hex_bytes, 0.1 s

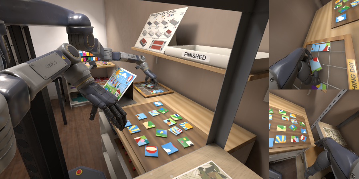R -91 283 401, 0 100 0, 97 0 -26, 96, tips 15 -12 123, 21 106 124, 4 106 125, -13 107 122, -28 104 102. L 140 428 1101, 0 100 0, -87 0 49, 28, tips 16 -18 107, 16 -77 108, 6 -45 65, -10 -42 57, -22 -42 52. Base. Camera 458, 0 39 92, 100 -1 0

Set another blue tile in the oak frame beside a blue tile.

80080080080080080000080080080080080080080080080080080080080080080074A8768017F37FE675DD2800800800800800800800800800800800800800800800800800800
